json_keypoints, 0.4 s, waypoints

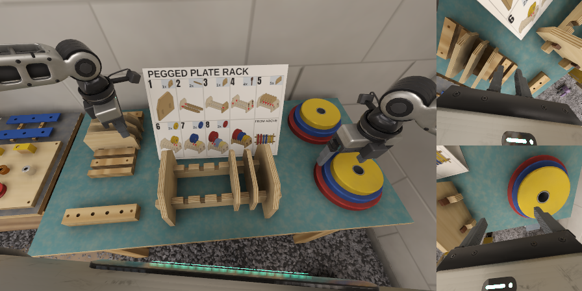R 383 -301 158, 0 0 -100, 15 -99 0, 100. L 432 296 171, -1 0 -100, -85 -52 1, 25. Base. Head 4 56. Camera 111 5 594, 56 4 -83, 7 -100 0
{"right": {"points": [382.7, -300.8, 277.8, 374.1, -241.1, 157.8, 391.7, -360.2, 157.7]}, "left": {"points": [432.5, 296.3, 290.6, 412.9, 284.4, 170.7, 450.9, 307.8, 170.5]}, "base": [0.0, 0.0, 0.000], "head": [0.069, 0.979]}

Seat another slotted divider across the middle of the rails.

{"right": {"points": [382.7, -300.8, 277.8, 374.2, -241.2, 157.9, 391.8, -360.2, 157.8]}, "left": {"points": [459.6, 395.0, 240.3, 437.2, 391.6, 120.4, 481.2, 398.5, 120.3]}, "base": [-0.1, 0.0, 0.000], "head": [0.069, 0.977]}
